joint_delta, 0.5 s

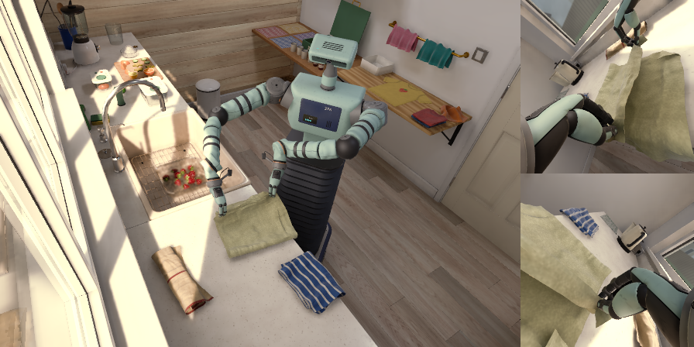R joints 64 53 -63 70 106 -47 -10, 623 -223 991, 10 5 -99, 73 68 11, 0, tips 14 37 103, 19 47 105, 3 44 104. L joints 97 13 -97 96 87 -104 156, 428 -76 992, 5 1 -100, -97 -23 -6, 0, tips 14 -37 103, 17 -49 106, 4 -44 104. Torso joints 336. Base. Camera 1442 237 2063, -70 -26 -67, -39 92 6

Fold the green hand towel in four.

R504457496445505485469500t501515493i498488495m501497499 L486504501490489516481500t501487494i499514494m500504498 B500500500
